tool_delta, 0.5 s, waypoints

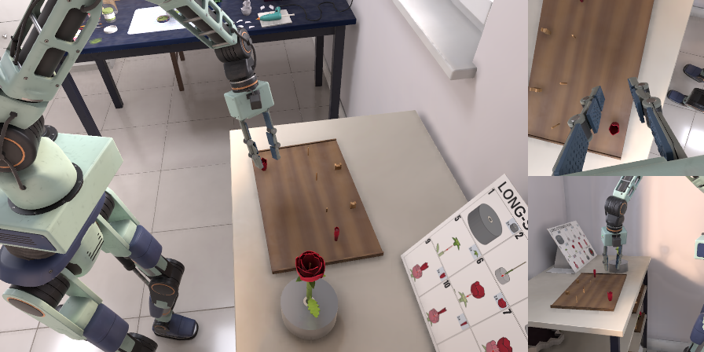R -47 685 715, 20 93 -30, -83 -1 -56, 40. Base. Camera 1629, -6 73 68, 100 8 0

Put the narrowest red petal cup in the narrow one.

R400467503500501500500 B500500500
